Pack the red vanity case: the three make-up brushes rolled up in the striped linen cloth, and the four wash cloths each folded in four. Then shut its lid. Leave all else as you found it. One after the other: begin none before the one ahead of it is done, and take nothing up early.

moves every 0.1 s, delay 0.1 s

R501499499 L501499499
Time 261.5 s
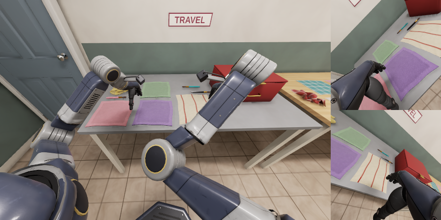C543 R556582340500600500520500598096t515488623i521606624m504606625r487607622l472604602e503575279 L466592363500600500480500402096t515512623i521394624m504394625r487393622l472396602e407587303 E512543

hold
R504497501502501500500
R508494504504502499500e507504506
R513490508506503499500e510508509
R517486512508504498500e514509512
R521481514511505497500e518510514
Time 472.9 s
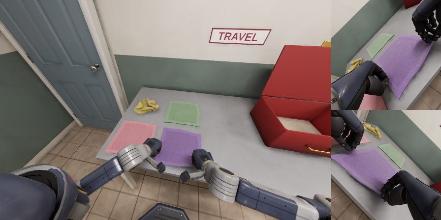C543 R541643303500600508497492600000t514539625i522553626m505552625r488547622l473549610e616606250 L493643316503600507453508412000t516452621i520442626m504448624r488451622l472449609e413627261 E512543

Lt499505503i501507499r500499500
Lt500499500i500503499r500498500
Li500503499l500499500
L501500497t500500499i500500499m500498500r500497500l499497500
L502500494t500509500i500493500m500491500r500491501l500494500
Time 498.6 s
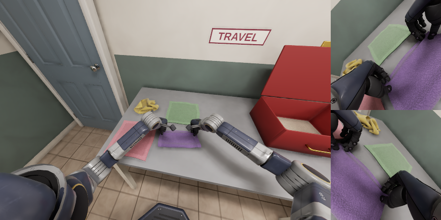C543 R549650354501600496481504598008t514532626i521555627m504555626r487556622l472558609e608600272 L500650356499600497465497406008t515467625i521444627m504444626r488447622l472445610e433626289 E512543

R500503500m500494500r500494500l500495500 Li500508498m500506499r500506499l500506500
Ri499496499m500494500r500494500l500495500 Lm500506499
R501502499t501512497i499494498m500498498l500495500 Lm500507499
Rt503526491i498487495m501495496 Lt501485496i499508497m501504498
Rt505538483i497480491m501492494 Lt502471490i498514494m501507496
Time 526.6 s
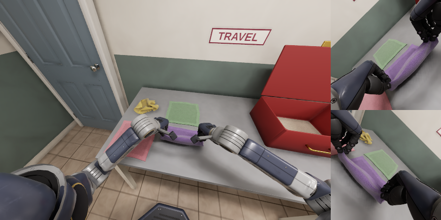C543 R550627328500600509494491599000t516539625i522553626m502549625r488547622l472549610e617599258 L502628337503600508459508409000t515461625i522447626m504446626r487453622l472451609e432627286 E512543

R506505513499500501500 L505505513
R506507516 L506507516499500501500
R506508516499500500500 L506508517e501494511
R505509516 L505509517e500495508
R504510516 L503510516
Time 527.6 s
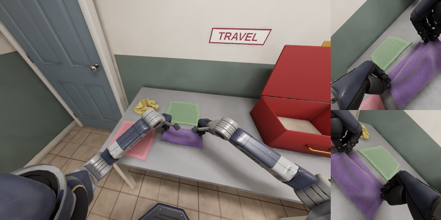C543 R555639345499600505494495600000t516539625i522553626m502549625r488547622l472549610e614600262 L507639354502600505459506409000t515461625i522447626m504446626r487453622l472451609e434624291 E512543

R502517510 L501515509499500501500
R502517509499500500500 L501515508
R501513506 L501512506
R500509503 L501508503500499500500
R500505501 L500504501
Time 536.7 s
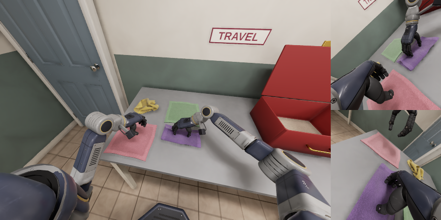C543 R530649349499600500403499525066t515508625i521588626m504590625r487587622l473587609e599599281 L470622340509599515448517416040t515481624i521426625m504426625r487425621l472423609e422631265 E512543

R500503499t502534493i500481498m500488499r500496500l500497500
R500504499t502531490i500479496m500484498r500489500l500490500
Rt502522492i500481496m500483498r500485500l500485500
R501502499t501514494i500483496m500485498r500485500l500486500
R501502499t501511496i499485496m500489499r501489500l500490500
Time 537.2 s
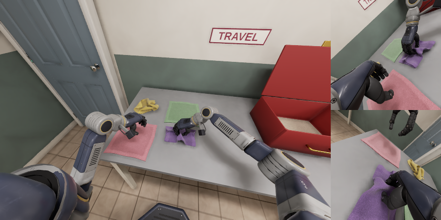C543 R530650349498600501403498525010t517543618i521567624m504569623r487573622l473575609e598599281 L470622340509599515448517416040t515481624i521426625m504426625r487425621l472423609e422631266 E512543

Rt501513495i499484496m500492499r501492499l500493500
R501503498t501514494i499484495m500492498r500494499l500494500
Rt501516493i500483495m501492498r500495500l500495500
Rt502517492i500482494m501491498r500495500l500496500
Rl500497500
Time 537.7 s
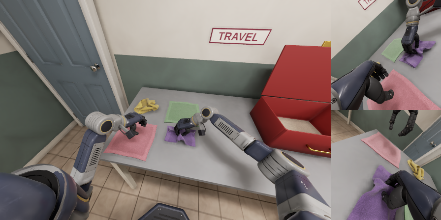C543 R530650350498600501403498525006t517543619i521564624m504564624r487563622l473564609e598600281 L470622340509599515448517416040t515481624i521426625m504426625r487425621l472423609e422631266 E512543

Rt502518492i499482494m500491498r500497500l500497500
Ri499481494r500497500
R502503499t502519491m500491497l500498500
R502503499t502520491i499480494m500490497r500497499l500498500
Ri499480493l500498500
Rt502521490i499480493m500490497r500497500l500498500
Rt502522489i500479492m501489496r500497500l500497500
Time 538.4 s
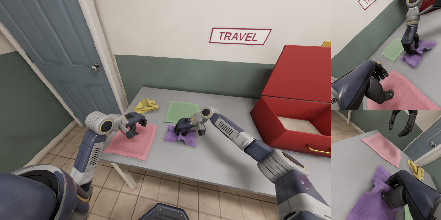C543 R530650350498600501403498525004t517543621i520563626m504561625r487557622l473559609e598599281 L470622340509599515448517416040t515481624i521426625m504426625r487425621l472423609e422631266 E512543

hold
Rt502523489
Rr500498500
Ri498479492
R502503498m500489495
Ri498478492m500488495r500498499l500499500
Rt502524488
hold
R502503499i499477491r500498500l500499500
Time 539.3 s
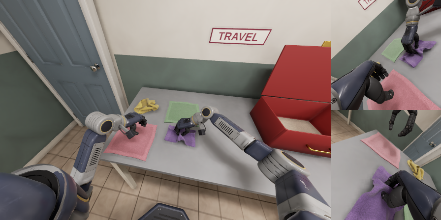C543 R530650350498600501403498525003t517542621i521562626m504560625r487554622l473555609e598599281 L470622340509599515448517416040t515481624i521426625m504426625r487425621l472423609e422631266 E512543

Rm501488495
Rt502525487
Rl500499500
R502503498r501498500
Rt501526487
hold
Rr500499499
Rm500489495r500499499
Rl500499500
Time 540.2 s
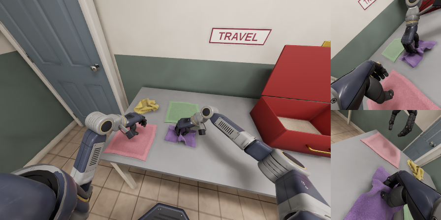C543 R530649350498600501403498525001t519542622i525560626m503558625r488552622l473554609e598599281 L470622340509599515448517416040t515481624i521426625m504426625r487425621l472423609e422631266 E512543

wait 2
R501496499500500500500t501526486
R501491499
R501485499r500499500
R501479498m501490496
R501476498
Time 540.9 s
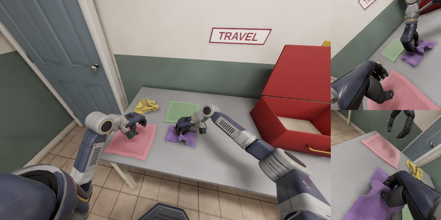C543 R530645349498600501403498525000t519543622i525559626m503557625r488552622l473553609e599597281 L470622339509599515448517416040t515481624i521426625m504426625r487425621l472423609e422631265 E512543

R501476499500500499500
R500477499t501526486i495479491r500499500e503486505
R500477499e503486505
R501477498e503489503
R501476497t501527486e502490503
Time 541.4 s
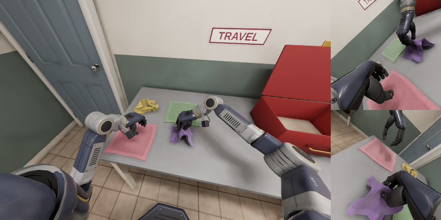C543 R530632349499600501403499525000t519542622i526559626m504556625r488551622l473553609e601590283 L470622339509599515448517416040t515481624i521426625m504426625r487425621l472423609e422631266 E512543

R501476498e502488503
R501477498m501490495
R501477498l499499500
R501478497
R501483497
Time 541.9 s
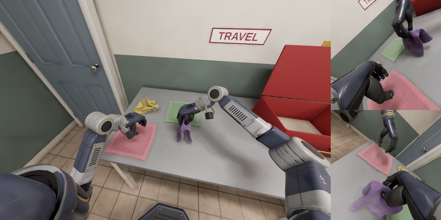C543 R531619348499600501403499525000t519543622i526559626m504556625r488551622l472553609e603585285 L470622339509599515448517416040t515481624i521426625m504426625r487425621l472423609e422631265 E512543

R501488498
R501494499
R500498499
hold
hold
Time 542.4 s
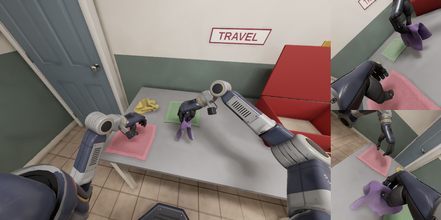C543 R531615348499600501403499525000t519543622i526559626m504556625r488551622l472552609e603583285 L470622339509599515448517416040t515481624i521426625m504426625r487425621l472423609e422631265 E512543

hold
hold
hold
hold
hold
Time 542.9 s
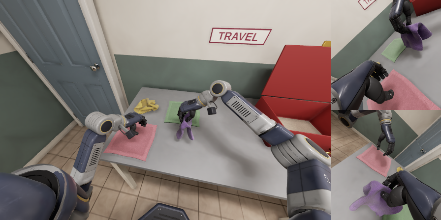C543 R531615348499600501403499525000t519543622i526559626m504556625r488551622l472552609e603583285 L470622339509599515448517416040t515481624i521426625m504426625r487425621l472423609e422631265 E512543

hold
hold
hold
hold
hold
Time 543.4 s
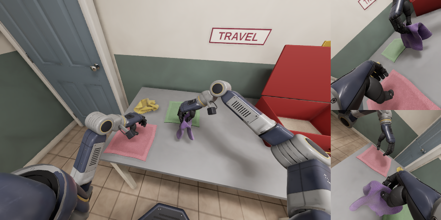C543 R531615348499600501403499525000t519543622i526559626m504556625r488551622l472552609e603583285 L470622339509599515448517416040t515481624i521426625m504426625r487425621l472423609e422631265 E512543

hold
hold
hold
hold
R504493500500504500500
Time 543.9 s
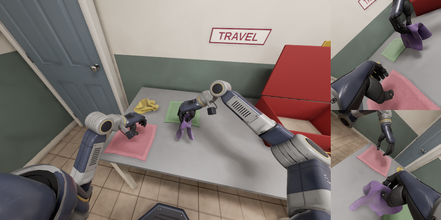C543 R531615348499600501403499525000t519543622i526559626m504556625r488551622l472552609e603583285 L470622339509599515448517416040t515481624i521426625m504426625r487425621l472423609e422631265 E512543

R508485501500509500500
R511479501500513500500e510488495
R513475502500516500500e512483494
R515474502500518500500
R515475503500518500500
